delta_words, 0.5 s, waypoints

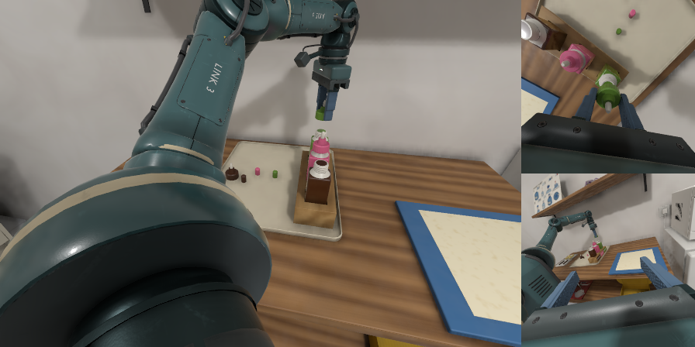R 404 138 -188, -12 7 99, 99 7 12, 110. L 168 206 598, 0 100 1, -19 -1 98, 39. Base. Head 61 34. Camera 404, 0 56 83, 100 0 0

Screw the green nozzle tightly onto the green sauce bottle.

R right 0 L right 2 down 34 away 1 ccw 10 close 3 B500500500
